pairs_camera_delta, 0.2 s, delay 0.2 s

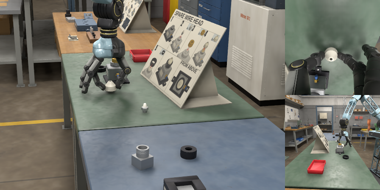R -121 -40 1727, -1 94 33, -96 8 -25, 33, tips 0 -34 175, 30 95 176, 0 23 178, -30 94 176. Camera 1436, 1 -95 -32

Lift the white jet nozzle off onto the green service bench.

position x=+0 y=+10 z=+3 rotation rx=-0.1 ry=+0.1 rz=-0.2 grip=-15 thumb thumb_x=+0 thumb_y=+7 thumb_z=-1 index index_x=+0 index_y=+0 index_z=+0 middle middle_x=+0 middle_y=-11 middle_z=-3 ring ring_x=+0 ring_y=+0 ring_z=+0
